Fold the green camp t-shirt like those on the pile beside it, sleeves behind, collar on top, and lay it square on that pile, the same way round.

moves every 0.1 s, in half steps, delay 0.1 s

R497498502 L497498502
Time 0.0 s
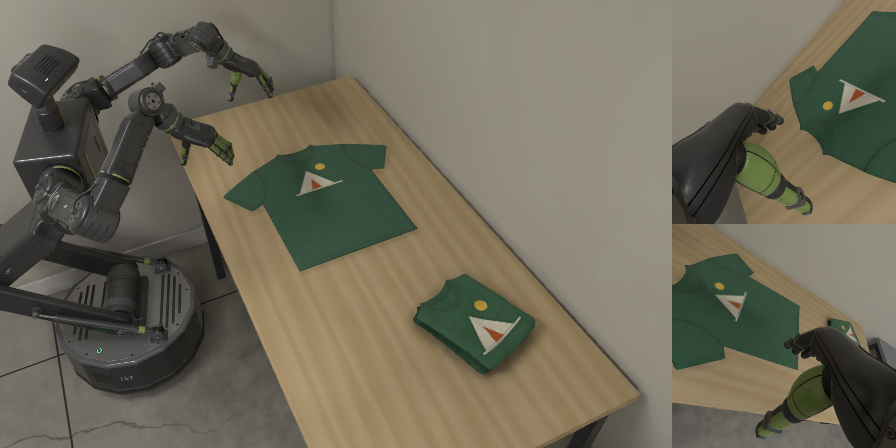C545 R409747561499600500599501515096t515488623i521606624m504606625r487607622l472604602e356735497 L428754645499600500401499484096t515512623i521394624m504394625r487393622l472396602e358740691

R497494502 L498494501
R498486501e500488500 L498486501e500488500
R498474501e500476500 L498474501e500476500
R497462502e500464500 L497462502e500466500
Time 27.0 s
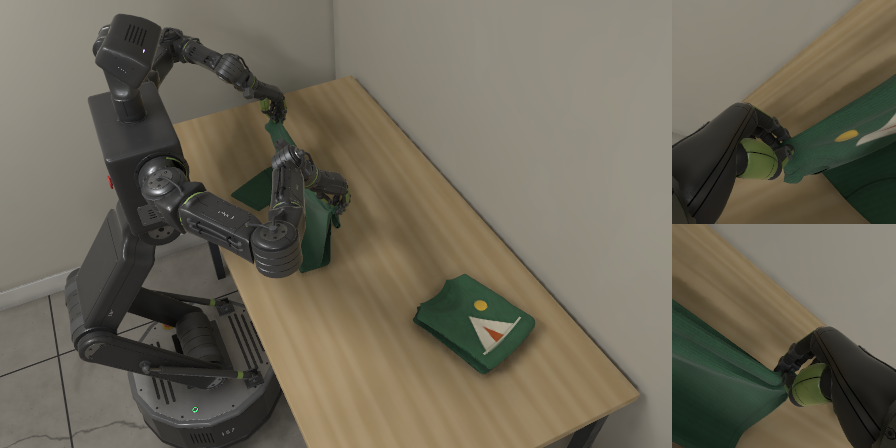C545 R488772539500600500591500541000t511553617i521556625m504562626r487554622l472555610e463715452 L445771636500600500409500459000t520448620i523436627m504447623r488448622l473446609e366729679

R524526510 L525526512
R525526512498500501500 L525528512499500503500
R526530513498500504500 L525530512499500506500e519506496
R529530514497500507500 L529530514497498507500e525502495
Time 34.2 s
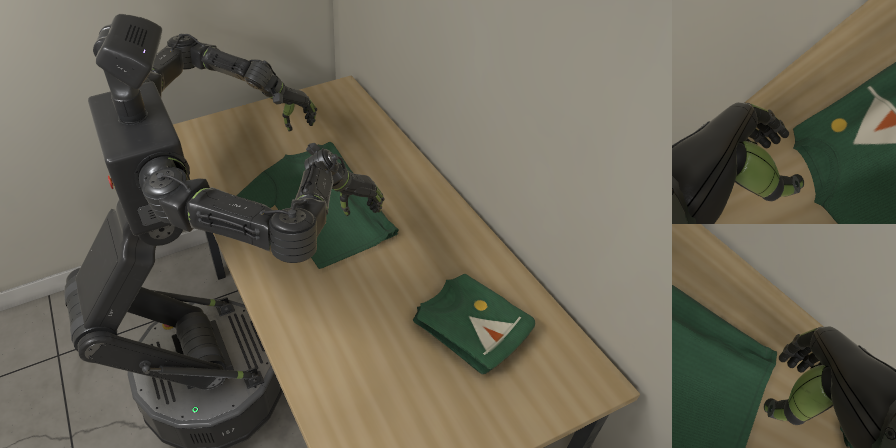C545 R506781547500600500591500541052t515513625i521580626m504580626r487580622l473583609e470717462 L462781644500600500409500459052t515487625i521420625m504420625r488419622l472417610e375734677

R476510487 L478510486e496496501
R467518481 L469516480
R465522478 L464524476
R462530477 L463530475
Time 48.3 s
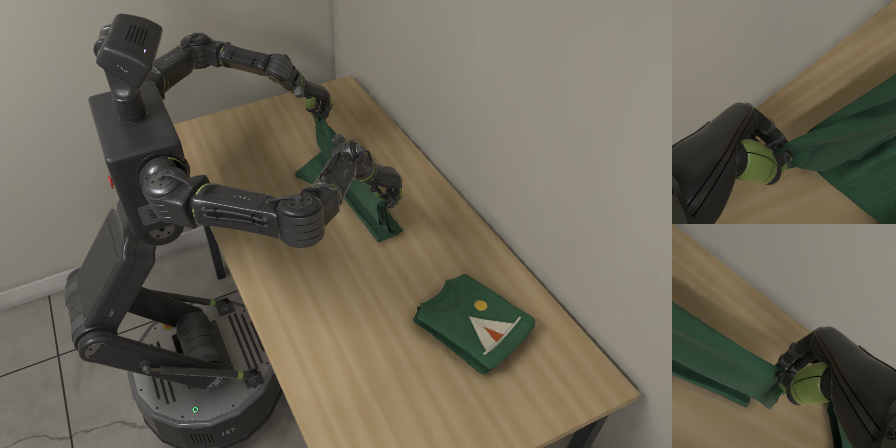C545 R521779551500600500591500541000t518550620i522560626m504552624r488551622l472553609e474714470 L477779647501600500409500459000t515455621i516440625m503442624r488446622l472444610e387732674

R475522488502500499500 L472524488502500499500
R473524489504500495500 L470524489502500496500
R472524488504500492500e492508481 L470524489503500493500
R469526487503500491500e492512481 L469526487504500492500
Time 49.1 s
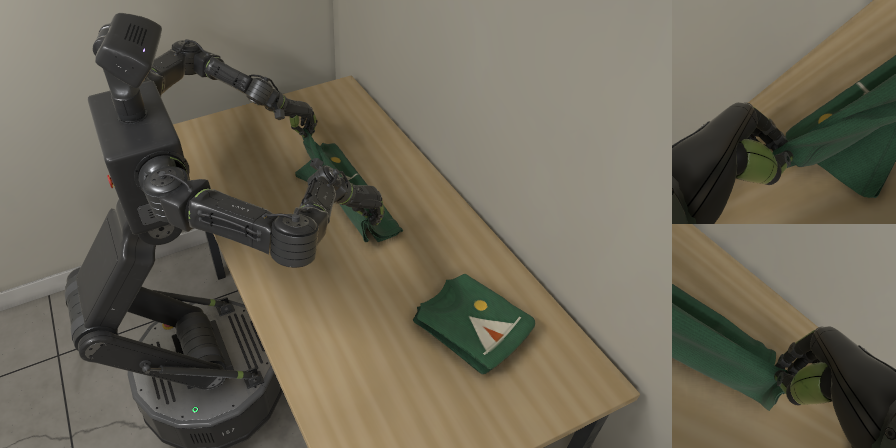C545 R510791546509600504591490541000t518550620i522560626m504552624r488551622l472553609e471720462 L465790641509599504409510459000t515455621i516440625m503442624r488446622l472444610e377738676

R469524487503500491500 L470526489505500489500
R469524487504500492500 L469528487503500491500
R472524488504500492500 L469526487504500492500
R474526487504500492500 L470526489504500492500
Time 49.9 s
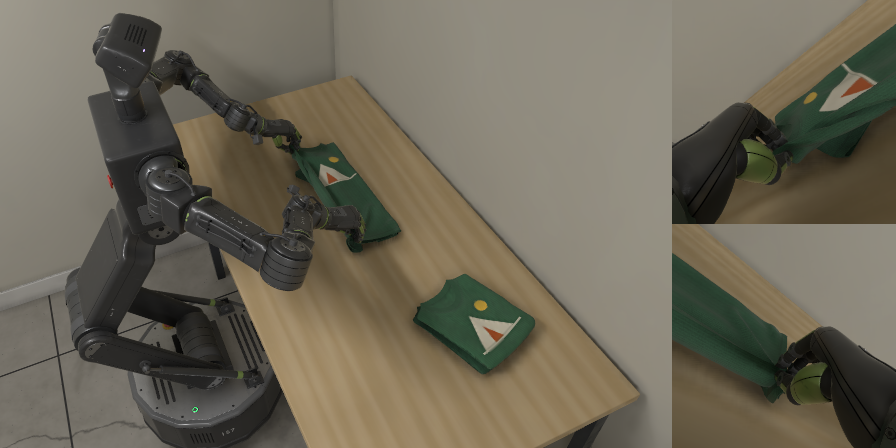C545 R499802541522597510589476540000t518550620i522560626m504552624r488551622l472553609e466730456 L454802636522597510411524460000t515455621i516440625m503442624r488446622l472444610e367746675

R476518490503500493500 L476518490503500493500
R477514492503500493500 L476516490504500495500
R479514490503500493500 L477514492504498495500
R480512489 L480512492503500493500
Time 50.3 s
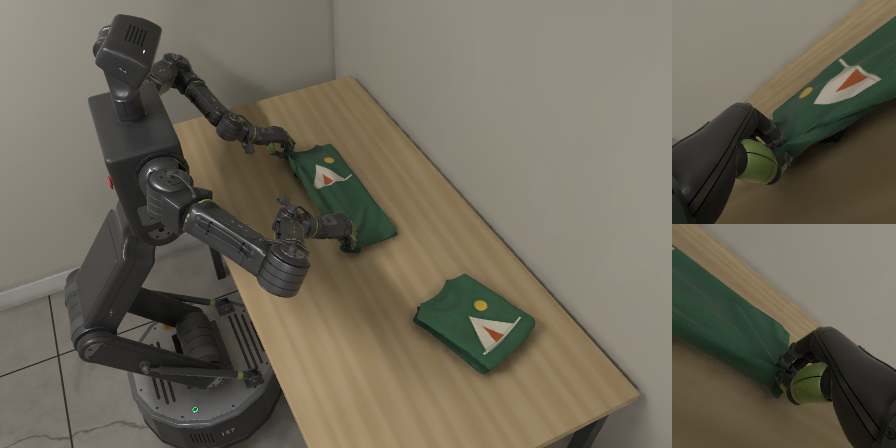C545 R494806539527596512587471539000t518550620i522560626m504552624r488551622l472553609e465734454 L449806634527596512413529461000t515455621i516440625m503442624r488446622l472444610e365749675

R480508492502500496500 L482510491501500494500
R484506494502500496500 L483508493502500496500
R485506493502502496500 L484506494502500496500
R487506495 L487504495
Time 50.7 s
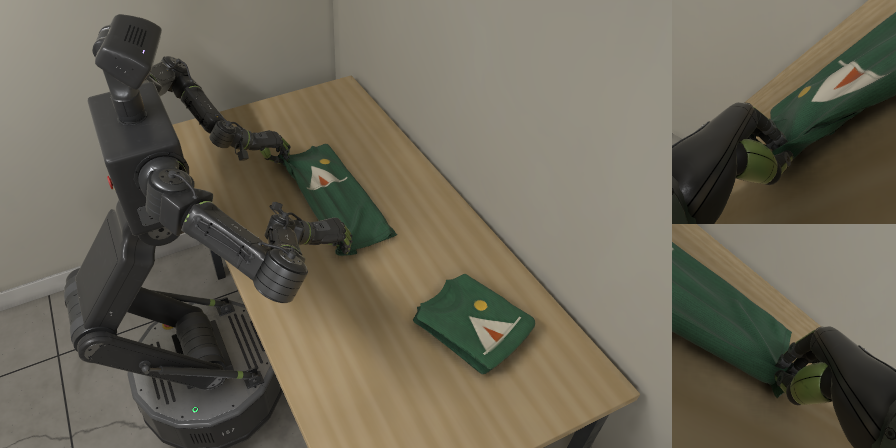C545 R491808538530594513586467539000t518550620i522560626m504552624r488551622l472553609e463736453 L445808633530594513414533462000t515455621i516440625m503442624r488446622l472444610e362751674

L492502498
hold
L497498499
hold
L499498498
hold
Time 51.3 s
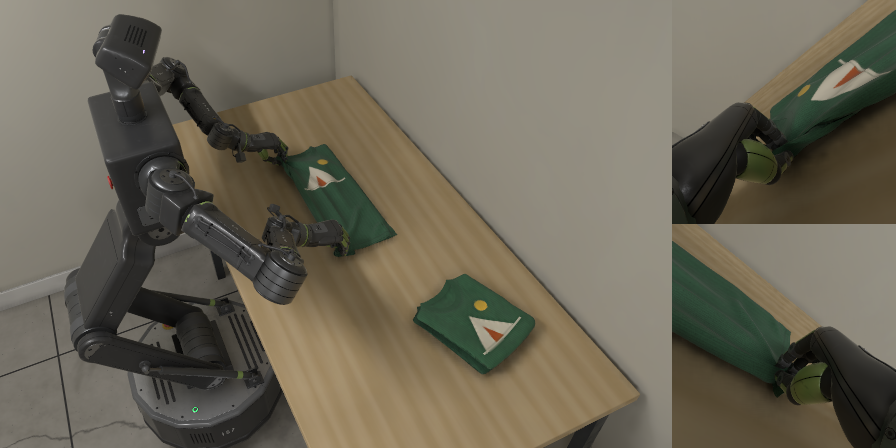C545 R490809537531594513586467538000t518550620i522560626m504552624r488551622l472553609e463737453 L444809632531594514414534461000t515455621i516440625m503442624r488446622l472444610e361752674

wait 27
R496496498 L496496498t506468480
R493496497t502522487i498477490m501495497r500502500l500502500 L494496499t505476487i503521492m501508497r500498500l500498500
R493496497t499501499i499491496m501503500r500508500l500507500 L493496497502500499500t502495498i503510497m501501499r500494500l500494500
R493496497t497485504i498499499m500508502r500508500l500507500 L493496497t501513503i504501500m501495501r500491500l499490500
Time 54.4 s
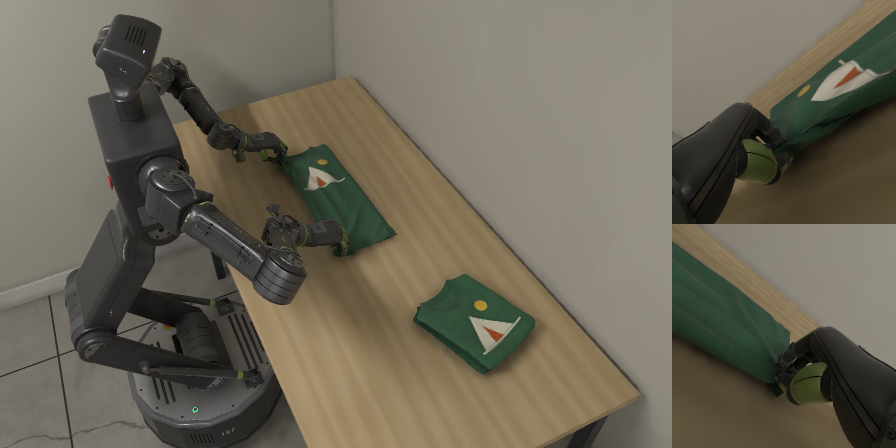C545 R489808537531594514586467538000t519550620i524560626m504552624r488552622l472554609e462737453 L444809632531594514414534461000t514455621i516440625m503441625r488445622l472443610e361752674

R493494497t496475504i497507499m500515502r500511500l500514500 L493496497t500519503i504492501m501491501r500488500l500491500
R493494497t496478504i498503499m500510501r500506500l500507500 L493494497i504494501m500494501r500494500
R495496496t499481501i499511500m500513500r500510500l499513500 L493494497t500516501i502488500m500491500r500491500l501491500
R495496496t500495500i500504500m500504500r500506500l500505500 L493496497t500505500i501496500m500497500r500497500l501495500
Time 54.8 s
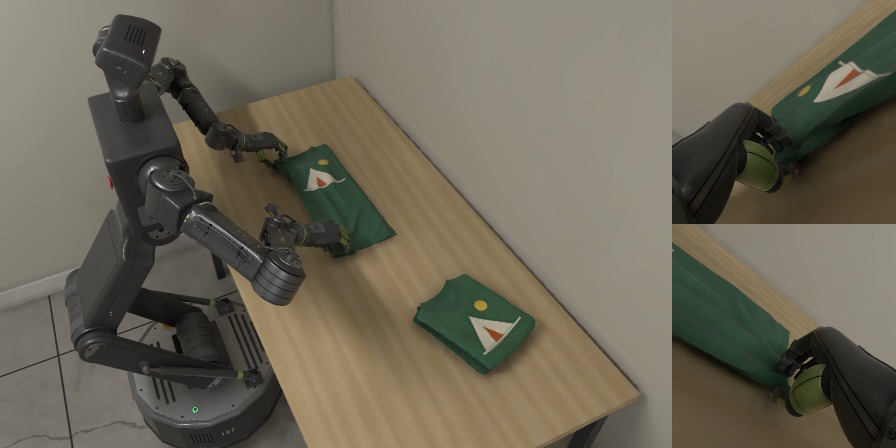C545 R488808537531594513586467538022t514528624i521564625m504565625r488563622l472566609e462737452 L443808631531594514414534462024t515473624i521434626m504434626r488434622l472433610e361752674

R493496497t501491500i500510500m500509500r500511500l500511500 L493496497t500508500i499491500m500491500r500491500l501489499
R493494497t500497500i501505500m500503500r500506500l501505500 L493496497t500503500i499496500m500496500r500495500l500495499
R493494497t500491500i500510500m500509500r500511500l501510500 L493496497t500509500i500491500m500490500r500490500l500490500
R493496497i500507500m500507500 L493496497l500494500
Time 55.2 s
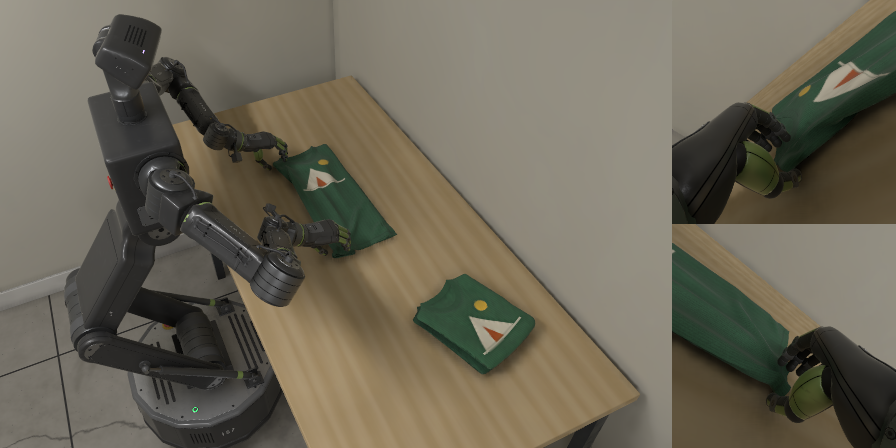C545 R487807536531594514586467538039t515520624i521574625m504574625r488574622l472576609e462737451 L441807631531594514414534462040t515480624i521426625m504426626r488425622l473423609e360752674

R493496497l500505500 L493494497i500495500l500495500
R493496497 L493494497
R493496497
R493494497 L493494497
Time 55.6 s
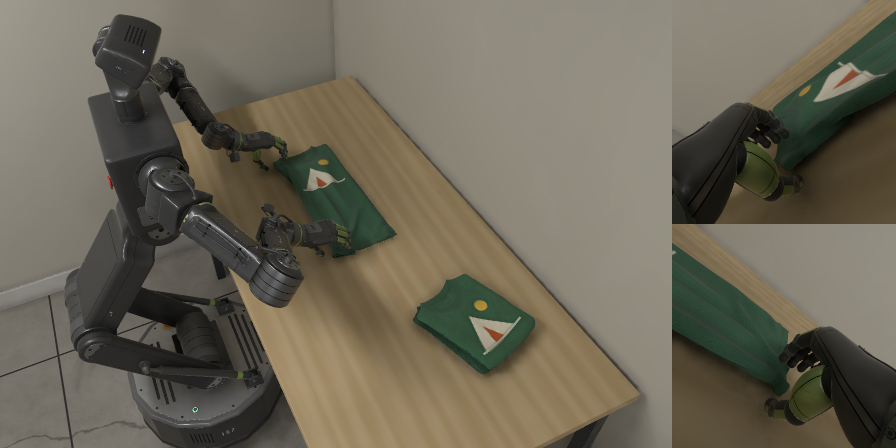C545 R486806535531594514586467538051t515514624i521580625m504580625r487581622l473583609e461737451 L440807631531594514414534462052t515486624i521420625m504419626r488419622l472417609e360752674

R492488496 L492488496
R491480497 L491480497
R489474495 L491474497
R489468495e496482491 L489468495
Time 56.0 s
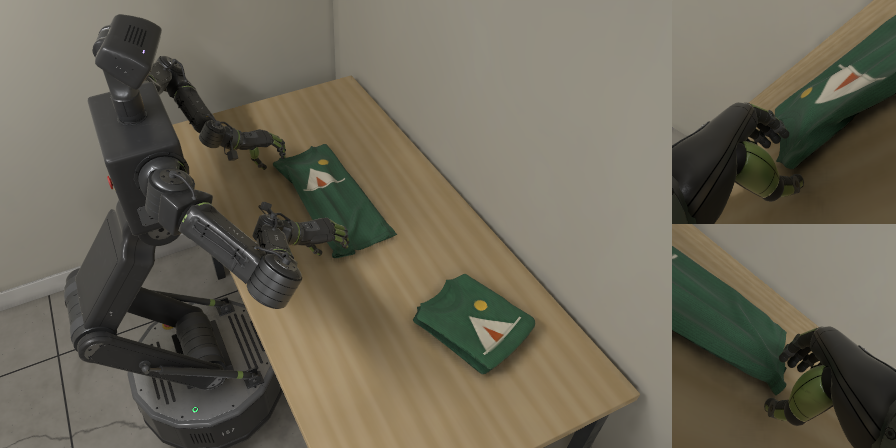C545 R485804535530594513586467538052t515514624i521580625m504580625r487581622l473583609e460736450 L439804630531594514414534462052t515486624i521420625m504419626r488419622l472417609e359751675

R493462497500498500500 L492462496498502501500
R494458499497494502500 L496458498498504504500e500470510
R499454506493488507500 L505454497500512510500
R502452510491482511500 L513450494499520516500
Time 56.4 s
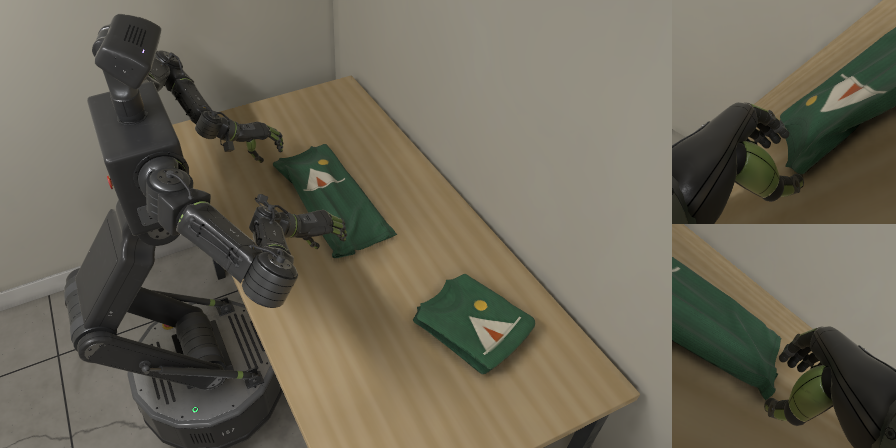C545 R483796534529595513585469541052t515514624i521580625m504580625r487581622l473583609e459732447 L438796629529595513413532463052t515486624i521420625m504419626r488419622l472417609e358747676

R504450517490478514500 L516448491497524517500
R505450521489476515500 L518448490495524518500
R505450525487478514500 L521452488496522519500
R501454526490478514500 L524456488497522517500
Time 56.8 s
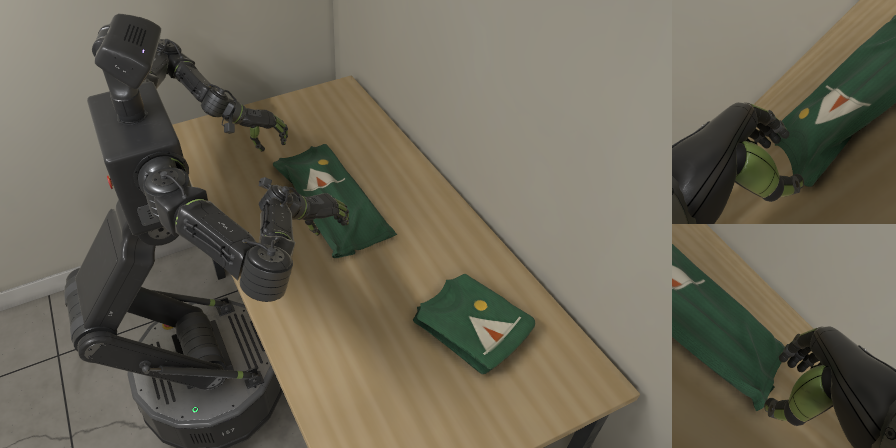C545 R484785538517598509580481557052t515514624i521580625m504580625r487581622l473583609e458724445 L442785627518598506404519479052t515486624i521420625m504419626r488419622l472417609e360738678

R501458526490480514500 L526458489497522517500
R501462526490480514500 L526462492496520515500
R500468524491482511500 L526468492496518515500
R499472523494486509500 L524474493496514512500
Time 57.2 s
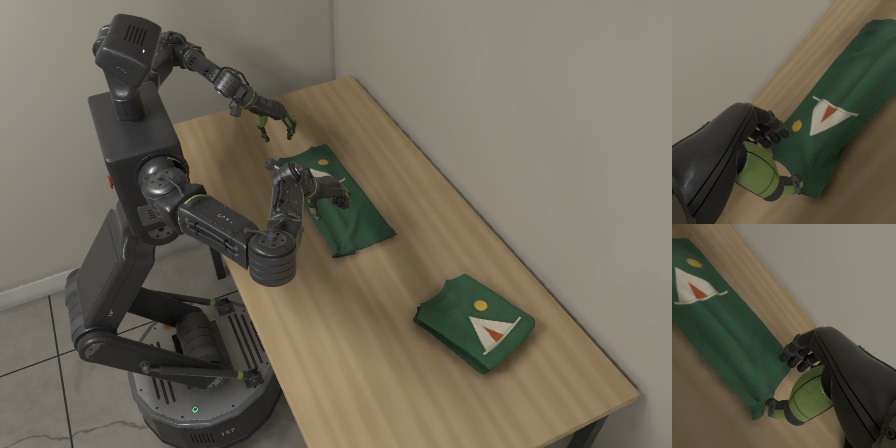C545 R485777544506600503572494569052t515514624i521580625m504580625r487581622l473583609e461718449 L447777625507600502400507494052t515486624i521420625m504419626r488419622l472417609e366732679

R498478518496490508500e513474523 L519478492498512508500
R499482516495492506500e511478516 L514482495499510506500e519484496
R498488508497494502500e507490510 L508490497
L502496499
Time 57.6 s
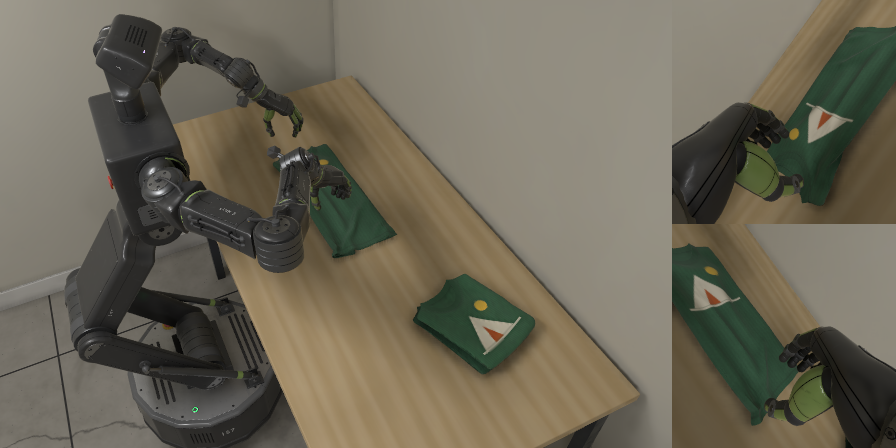C545 R485773548500600500566500575052t515514624i521580625m504580625r487581622l473583609e464713453 L452773624501600500400501502052t515486624i521420625m504419626r488419622l472417609e372729678

L497498499500500500500
L497498499
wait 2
R495500503500496500500 L506500498500504500500
R492502510500492500500t500499500l500501500 L512502496500508500500t500501500i500499500
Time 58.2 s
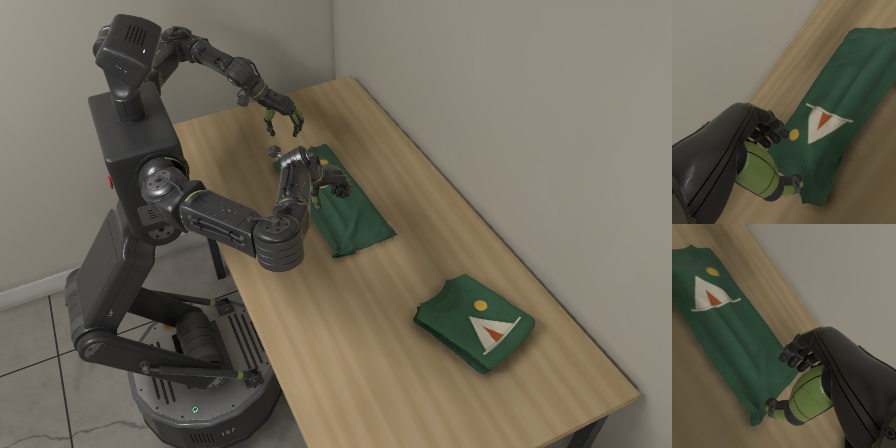C545 R485773548500600500566500575052t515514624i521580625m504580625r487581622l473583609e464713454 L452773624500600500400500502052t515486624i521420625m504419626r488419622l472417609e372728678

R491504516500488500500 L518502497500512500500
R491506518500486500500i500501500m500501500r500501500 L522502497500514500500r500499500l500499500
R489508520500484500500 L527504496500516500500
R488508521500482500500t500499500 L527506493500518500500t500501500i500499500m500499500r500499500
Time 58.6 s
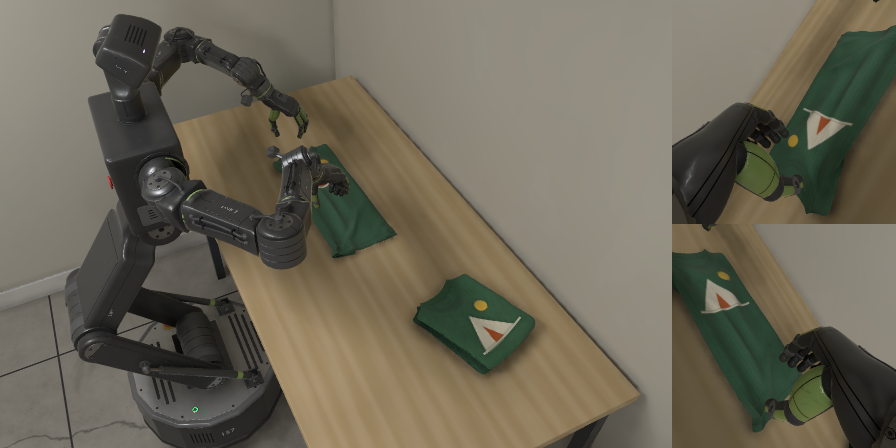C545 R484774551500600500560500580052t515513624i521580625m504581625r487581622l472584609e466713456 L456774623500600500401500510053t515487624i521419625m504419626r488419622l472417609e375729678

R489508522500480500500 L530506494500518500500
R488510525500478500500i500501500r500501500l500501500 L533506492500520500500r500499500l500499500
R487512526500476500500 L535508491499522498500
R486512529500474500500t500499500i500501500m500501500r500501500l500501500 L536510489499524498500t500501500i500499500m500499500r500499500
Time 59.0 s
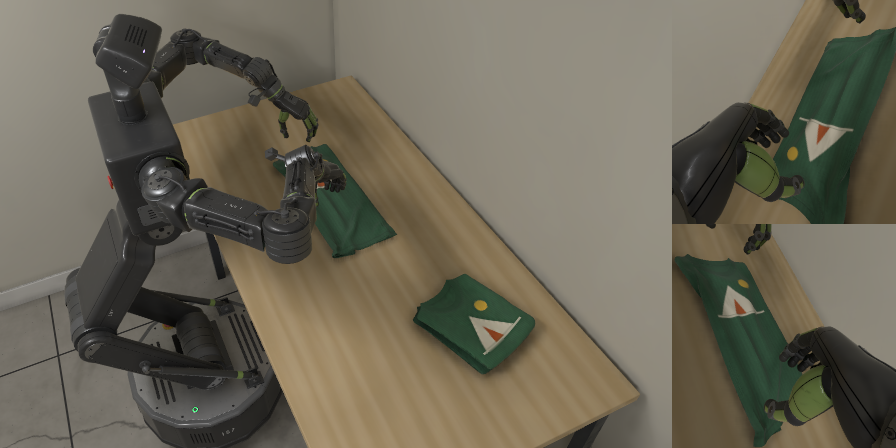C545 R481776556500600499547501588054t515512624i521581625m504581625r487582622l472584609e469713460 L463776622499600500403499524054t515488624i521419625m504418626r487418622l472416609e380730676

R484512530502474499500 L538510491502526499500
R484514533502472499500t500499500i500501500m500501500r500501500l500501500 L538510488502526499500t500501500i500499500r500499500l500499500
R484516533500472500500m500501500e517496535 L539512485500526500500t500501500
R484516533500472500500t500499500i500501500m500501500r500501500l500501500 L539514483499528498500t500501500i500499500m500499500r500499500
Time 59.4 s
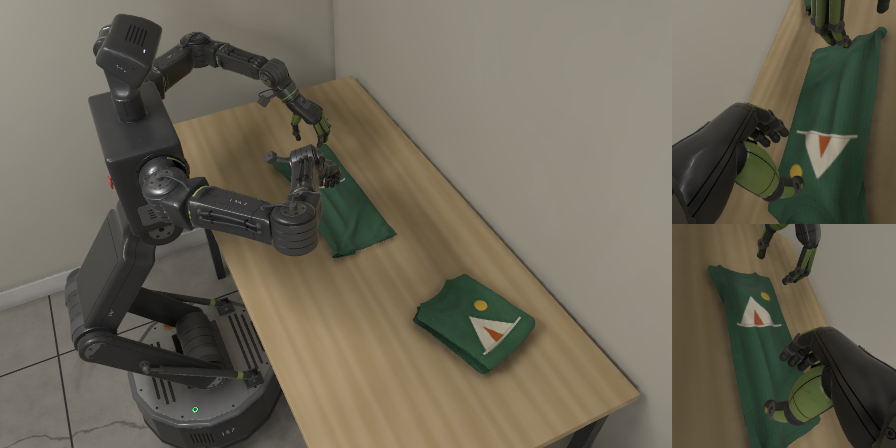C545 R479780563500600500528500596055t515512624i521582625m504582625r487583622l472585609e472714465 L471779620500600500409500542056t515489624i521418625m504418626r487417622l472415609e387731673

R485516535500470500500i500501500m500501500r500501500 L539516483499530498500r500499500
R483516539500468500500 L538516481502530499500
R484516540502470499500 L538516478502528499500e547508470
R484518540502470499500 L542518476500528500500e551506465
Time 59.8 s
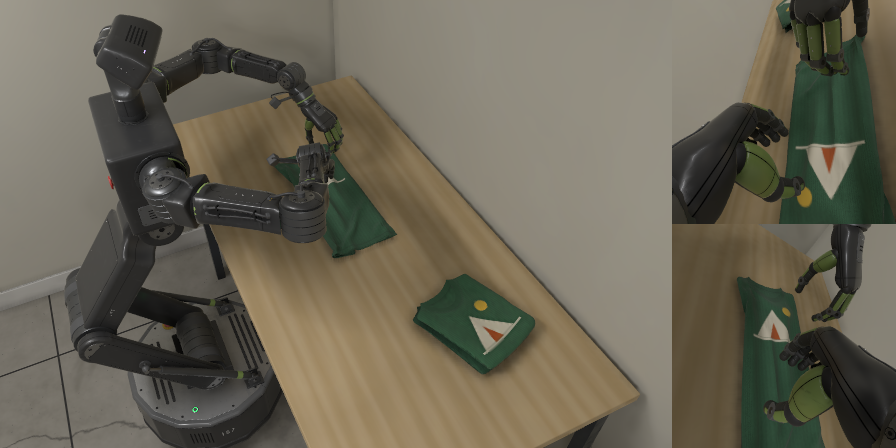C545 R476784571500600499506501600057t515511624i521583625m504583625r487584622l472586609e475714474 L480783616500600500421500561057t515489624i521417625m504417626r487416622l472414609e397734668

R485518537500470500500 L541518474500528500500e550514460
R483518536500470500500 L537520472502530499500e548520457
R487518534500470500500 L535520473501528497500e547518455
R489520530500472500500 L532522476499526498500
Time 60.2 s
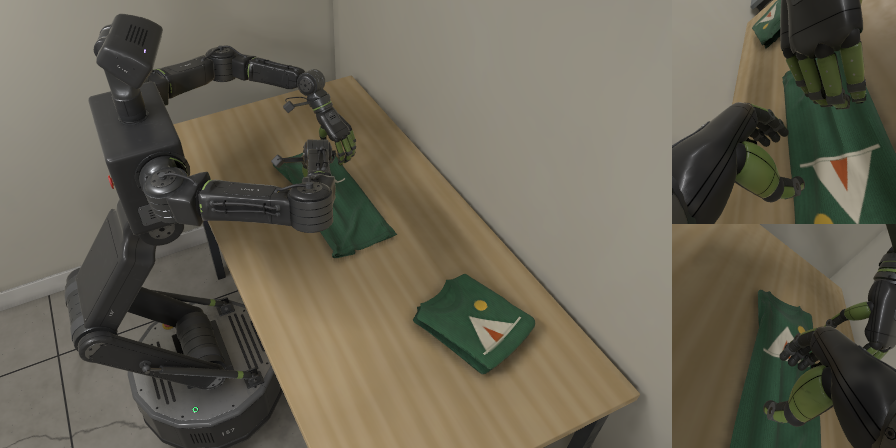C545 R473788579500600500483500599057t515511624i521583625m504583625r487584622l472586609e479718484 L489787611499600500436500577058t515489624i521417625m504417626r487416622l472414609e407737660

R488520525502474499500 L527522476499526498500
R490522521502476499500 L522522480502524499500
R494522516500480500500 L516522484502518499500
R494522512500486500500 L513522486500514500500
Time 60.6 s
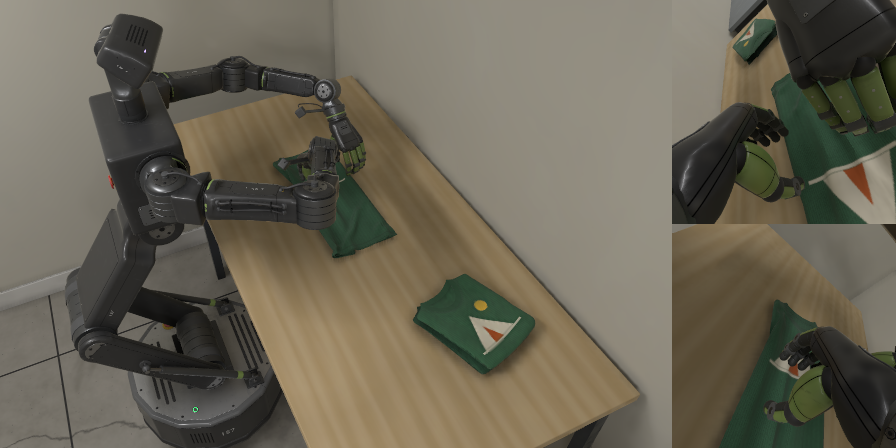C545 R471793585500600500464500593057t515511624i521583625m504583625r487584622l472586609e480724492 L496792606500600500452500588058t515489624i521417625m504417626r487416622l472414609e416740650

R494522509 L509524492
R494522509 L507524493
R496522508 L504524495
R496520505 L504522495
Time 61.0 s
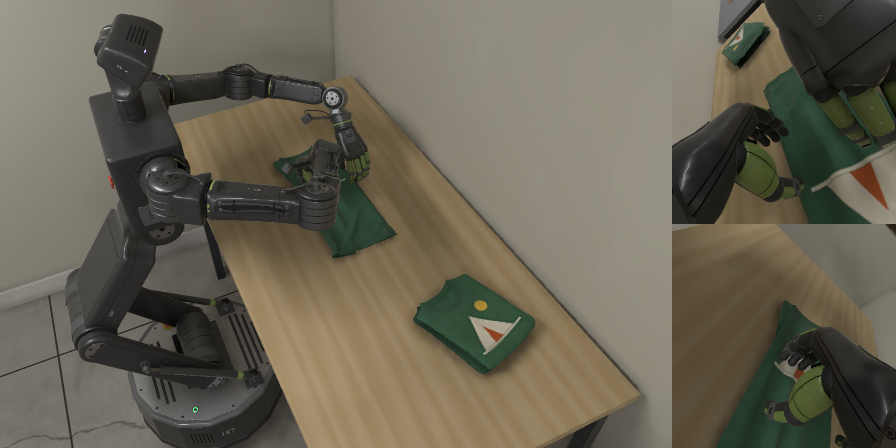C545 R470799587500600500458500591057t515511624i521583625m504583625r487584622l472586609e480728495 L499798604499600500457500590058t515489624i521417625m504417626r487416622l472414609e419743645

R497516502 L501520497
R497512502 L501516497
R498506501 L499508498
Re501496504
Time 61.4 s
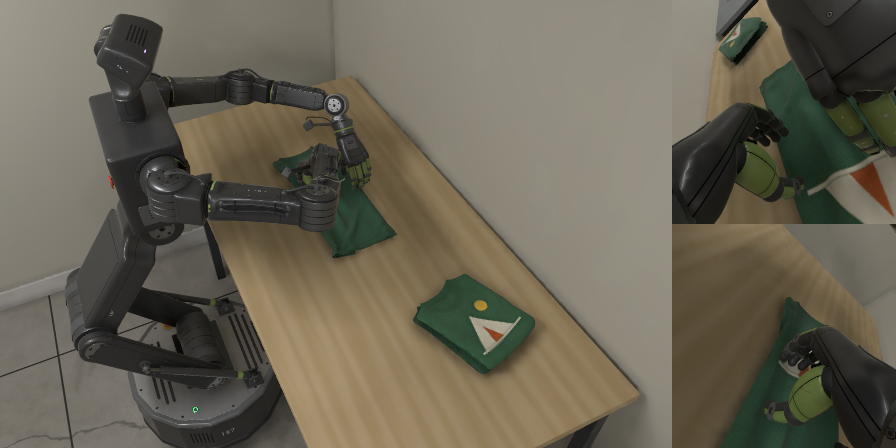C545 R470803588500600500458500591057t515511624i521583625m504583625r487584622l472586609e480731497 L500803603500600500457500590058t515489624i521417625m504417626r487416622l472414609e420745642

R497498499
hold
R496500501500498500500
R494506502 L494506502
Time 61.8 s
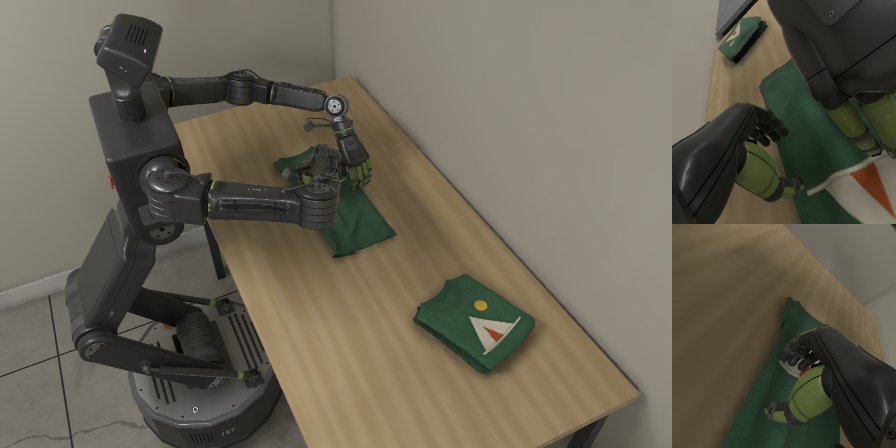C545 R470803589500600500458500591057t515511624i521583625m504583625r487584622l472586609e480730497 L500803603500600500457500590058t515489624i521417625m504417626r487416622l472414609e420745642

R491514504 L492514506
R492520506 L493520505
R495520503 L496520501
R497518499 L496518498
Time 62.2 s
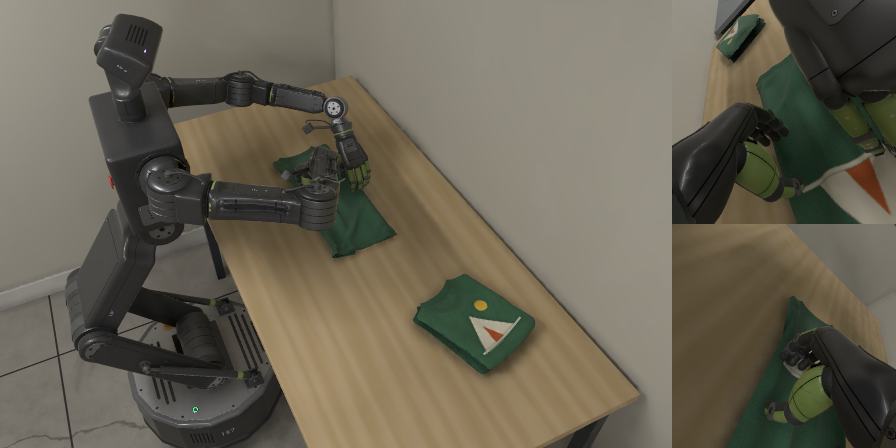C545 R469806589500600500457500590057t515511624i521583625m504583625r487584622l472586609e480732498 L499806604500600500457500590058t515489624i521417625m504417626r487416622l472414609e419747642

R499514498 L499514498
R497512499 L500510500
R497510499 L498508501
R499508498 L496506501
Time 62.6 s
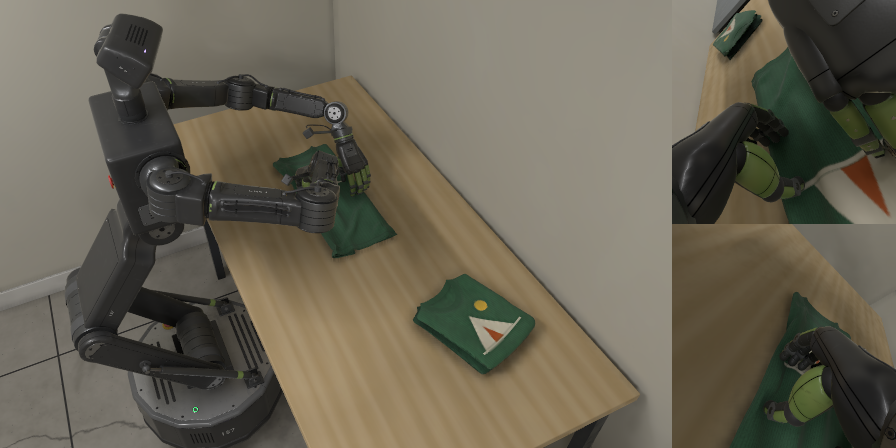C545 R468810589500600500457500590057t515511624i521583625m504583625r487584622l472586609e479734499 L499810604500600500457500590058t515489624i521417625m504417626r487416622l472414609e419749641

R500504500 L497504499
Rt500499500
hold
R499502498t500499500 Lm500499500
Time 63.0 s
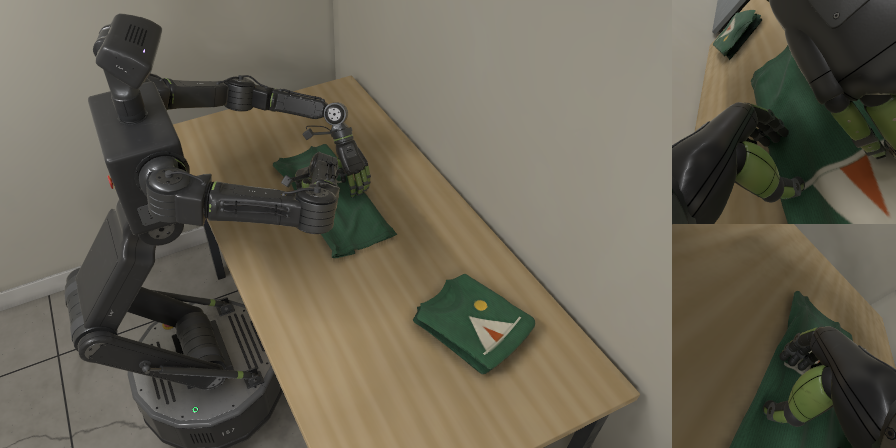C545 R468811589500600500457500590058t515510624i521583625m504583625r487584622l472586609e479735499 L499811603500600500457500590058t515490624i521417625m504417625r487416622l472414609e419749641

Li500499500
hold
Rt500501500i500499500r500496500l500496500 Lt500499500i500501500r500504500l500504500
Rt500507500i500496500m500498500r500494500l500494500 Lt501493500i500504500m500502500r500506500l500506500
Rt501513499i500494500m500497500 Lt501487499i500507500m500504500
Rt501515499i500493500m500496500r500496500l500497500 Lt501483498i500508499m500505499r500504500l500503500
Rt501514498i500492499m500495499r500496500l500497500 Lt501485498i500508499m500506499r500504500l500504500
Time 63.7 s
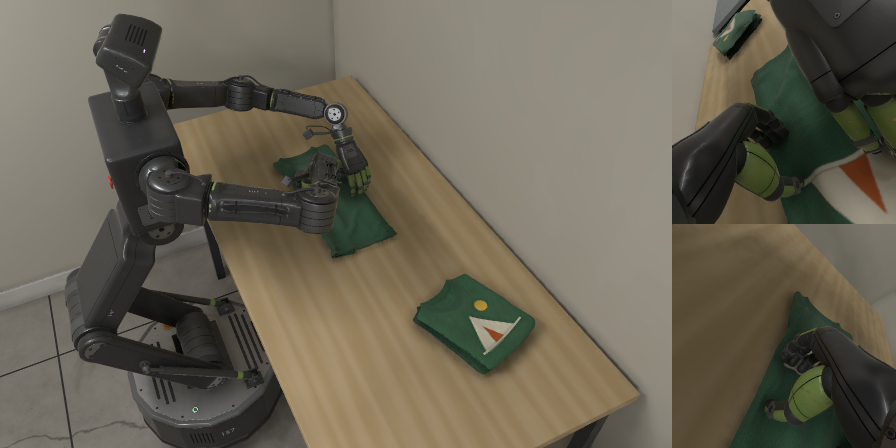C545 R468811589500600500457500590051t515515624i521580625m504582625r487579622l472580609e479735499 L499811603500600500457500590051t515485624i521420625m504418625r487421622l472420609e420749641

Rt500508499m500495499r500495500l500495500 Lt500493499m500505499r500506500l500506500
Rt500503500i500496500m500496500r500495500l500495500 L496502501t500499500m500504500
Rt500498501i500500501r500499500l500498500 Lt499503501i500501501m500501501r500502500l500501500
Rt499493501i500503501m500500501r500503500l500503500 Lt499508501i500498501m500499501r500497500l500497500
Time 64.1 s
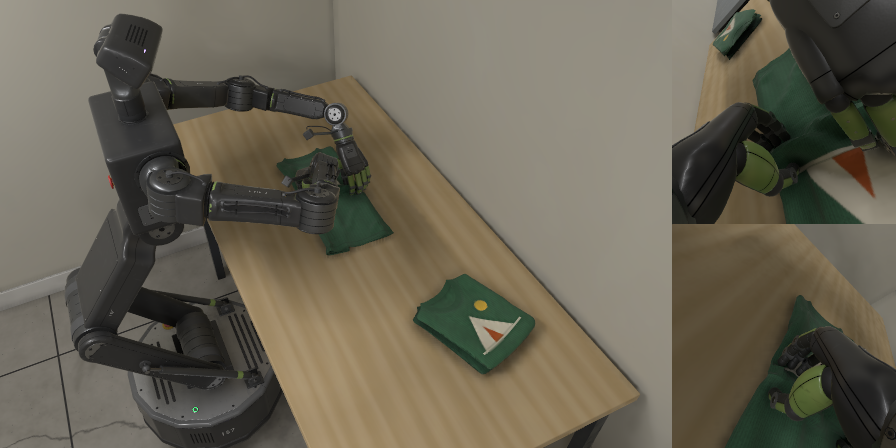C545 R469811589500600500457500590033t516526623i521573624m504577624r487573622l472576609e479735499 L499811603500600500457500590032t516473623i521427625m504425624r488427622l472425609e420749641

Rt499490501i500505500m500501501r500505500l500505500 Lt499510502i500496501m500498501r500494500l500494500
R499502498t499490501m500502501r500504500 Lt500510501i500495500
Rt500492501i500504500 Lt500508501i500495500m500498501
Rt500493500 Lt500507500i500496500m500498500
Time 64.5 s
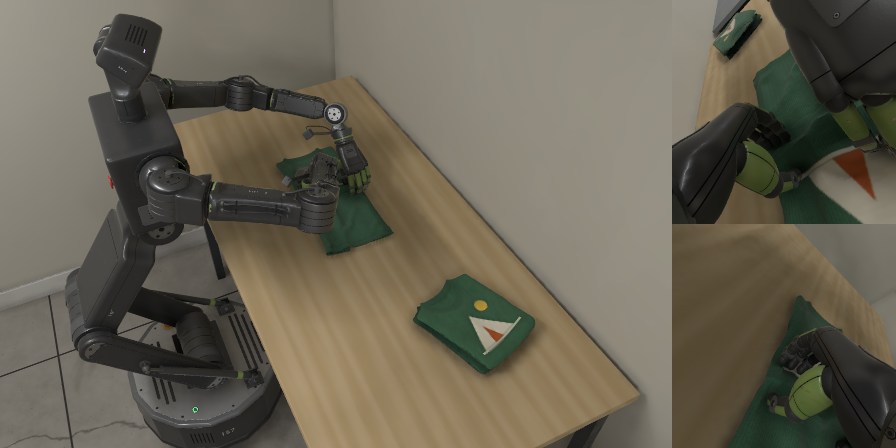C545 R469811589500600500457500590042t515519624i521576625m504577625r487577622l472579609e479735499 L499811603500600499457500590041t515480624i521425625m504424625r488423622l472420609e419749641

Rt500494500i500501500
Rt500499500r500497500l500497500 Lt501500500i500499500m499500500r500504500l501504500
Rt501508500i500497500m500499500r500495500l500495500 Lt501491499i500503500m500502500r500506500l501506500
Rt501516498i500493499m500496499r500495500 Lt501483497i500508499m500505499
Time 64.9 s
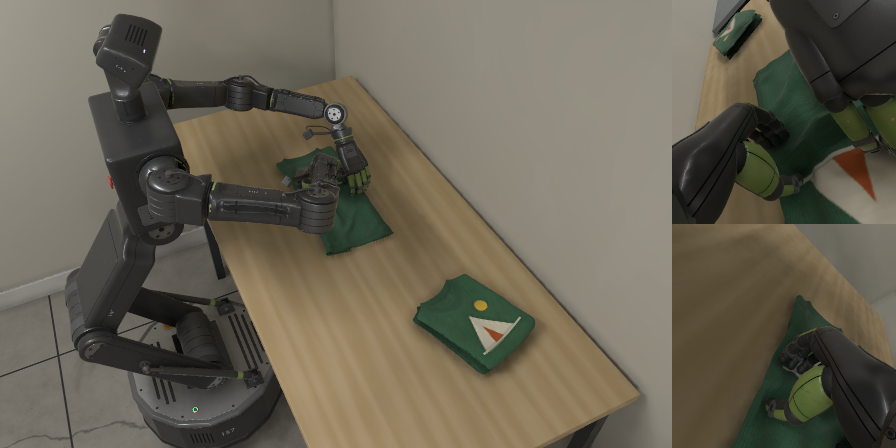C545 R469811589500600500457500590048t515515624i521578625m504577625r487577622l472579609e479735499 L499811603500600500457500590048t515485624i521422625m504422625r488423622l472421609e419749641

Rt502523496i500489499m500494499 Lt502476495i500512498m500506499l500503500
Rt502522494i500489498m500493498r500497500l501497500 Lt502480495i500511498m500507499r500502500l500502500
Rt501513497i500493499m500494499r500496500l501496500 Lt501490498r500503500l500504500
Rt500503500m500496500r500496500l500495500 Lt500499501i500503500m500503500r500504500l500504500
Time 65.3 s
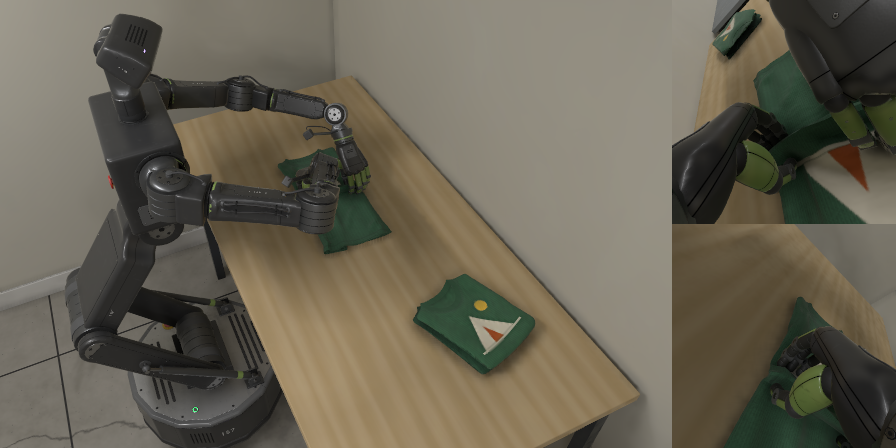C545 R469811589500600500457500590019t516536621i521568624m504572624r487572622l472574609e479735499 L499811603500600500457500590018t517463620i521432624m504428624r488428621l473426609e419749641

Rt499496502i500500501m500499501r500498500l500498500 Lt499505503i500499501r500502500l500502500
Rt499489503i500502501m500500501r500501500 Lt499510503i500497501m500500501r500499500
Rt499486503i500504501m500501501l500502500 Lt499513503i500496501m500499501l500498500
Rt499491503i500503501m500502501r500499500l500499500 Lt499507502i500496501m500498501r500501500l500501500
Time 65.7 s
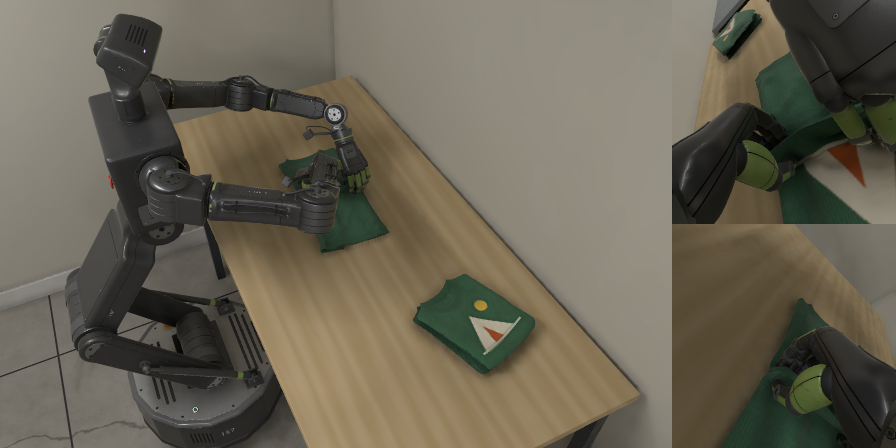C545 R469811589500600500457500590017t516536621i521566624m504569624r487569622l472570609e479735499 L499811603500600500457500590018t516465622i521434624m504431624r488431621l473429609e419749641

Rt500500501i500500501m500501501r500495500l500496500 Lt499504501r500504500l500504500
Rt500508499i500496499m500499500 Lt500496499i500501500m500500501l500504500
Rt501514496i500493498m500497499 Lt501491498i500504500m500502500
Rt501514496i500492498m500496499l500498500 Lt501485496i500507499m500504499
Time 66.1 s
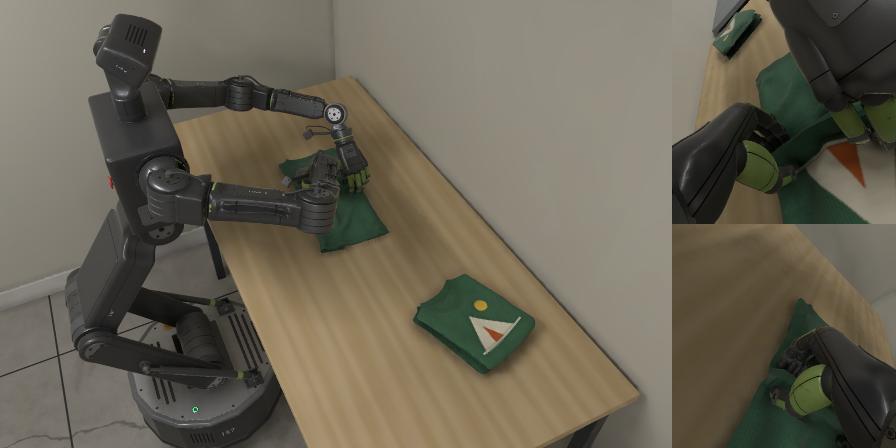C545 R469811589500600500457500590022t515531623i521567625m504569625r487566622l472568609e479735499 L499811604500600500457500590025t515470623i521432625m504430625r488434621l473432609e419749641

Rt501511497i500494499r500499500 Lt502478492i500512497m500506498r500501500
Rt501511496i500493498m500496499r500499500 Lt502478491i500513496m500508498r500502500l500502500
Rt502516494i500490497m500495499r500498500l500498500 Lr500503500l500503500
Rt502519492i499487496m500494499r500498500 Lt502482491i499514495m500507498
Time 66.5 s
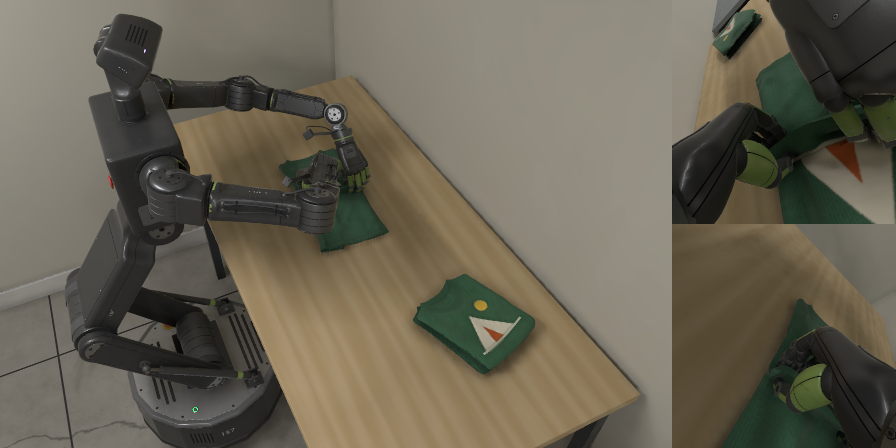C545 R469811589500600500457500590008t516541621i521563624m504566624r487564622l472566610e479735499 L499811603500600500457500590006t516456620i521437624m504435624r488435621l472433609e419749641

Rt502520491i499486496m500494499r500498500l500498500 Lt502481491r500503500l500503500
Rt503524487i499483494m500492498r500498500l500498500 Lt503478488i499517494m500508498
Rr500497500l500497500 Lt504476487i499518494r500502500
R499500498t504527484i500481492m501491497 L497500502t504473485i499520493m501509497r500502500l500501500
R501500497t504530483i500479492m501491497r500498500 Lt504471483i499522492m501510497r500502500l500502500
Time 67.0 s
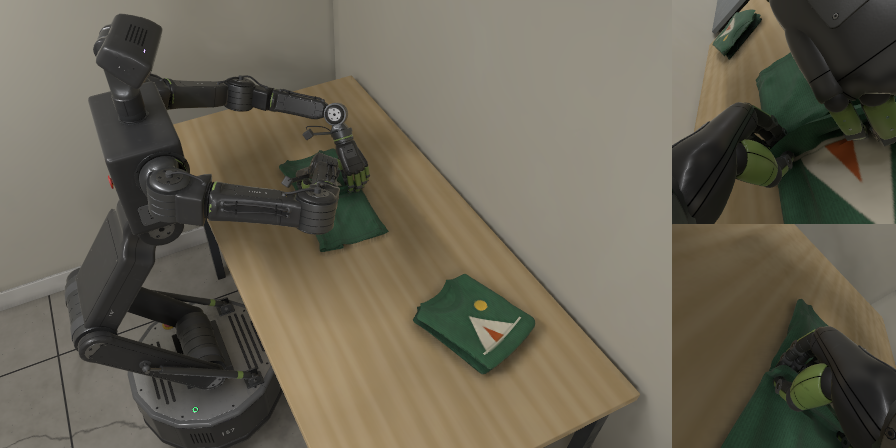C545 R468811589500600500457500590004t516543621i520562624m504562624r487561622l472563609e479735499 L499811603500600500457500590004t516456620i521437624m504437624r487439622l472437609e419749641

Rt504530482i499478492m501490497l500499500 L496502505t505470482i500523491m501511496r500502500
Rt504531481i498478491r500498500l500499500 Lt505470481r500502500l500502500
R499500496t504532480i497477490m500489496l500498500 Lt504469481i499524491m500512496r500503500l500502500
Ri498476490m500489496r500498500 L495502503t503469481
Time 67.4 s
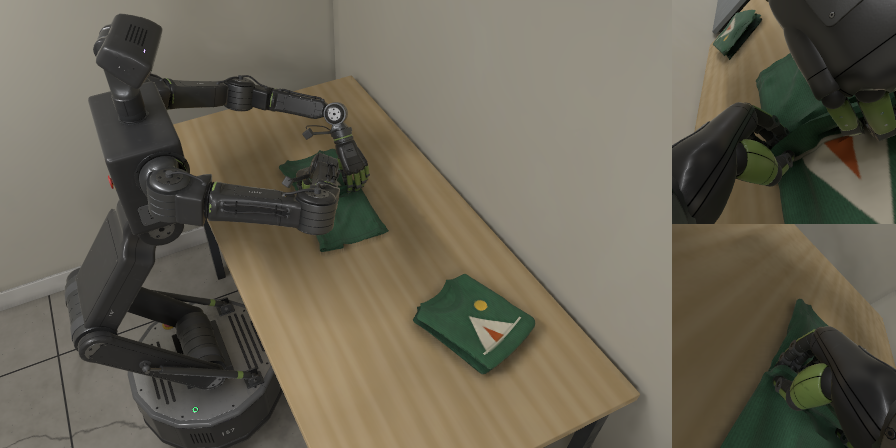C545 R469811589500600500457500590003t517544621i522562625m505562624r487559622l472561609e479735499 L499811604500600499457501590003t518455621i524438625m505438624r487440622l472439609e419749641

hold
R499500498t506533480 Lt503467480m501513495r500502500l500502500
Rr500499500l500499500 Lr500502500
Ri504475490m501489496r500498500 Li491523490
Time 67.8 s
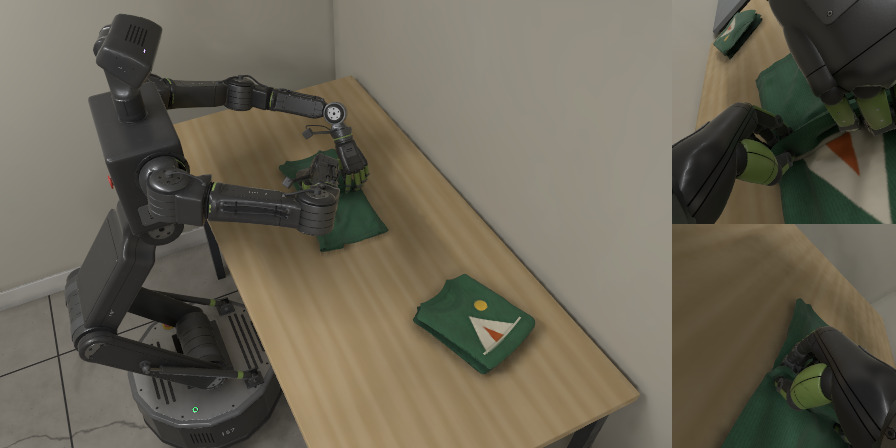C545 R469811588500600500457500590003t515544621i516562625m504561624r487558622l472559609e479735498 L499811604500600499457501590002t518455621i529439625m505438625r487442622l472441609e419749641

Rt506534479 Lm500514494r500502499
Lt503467479l500501500
Rl500499500
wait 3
R499494498 L496496501
R499486498m501489495 L496490501
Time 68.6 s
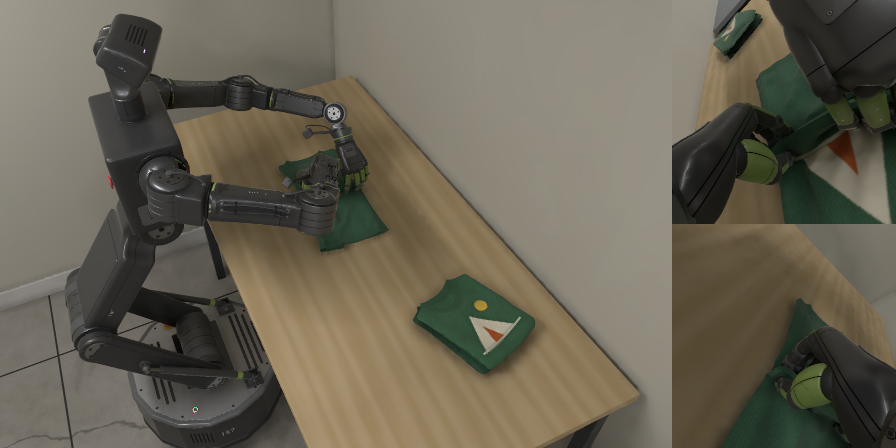C545 R469811588500600500457500590002t515544622i516562625m504560624r487556622l472557609e479735498 L499810604500600499457501590001t518455621i530440625m505438625r487444621l472443609e419749641

R497478499 L497482502r500501500
R496474501 L497474499e505480507
R496470501 L497466499e503478508
R497466499 L500462500
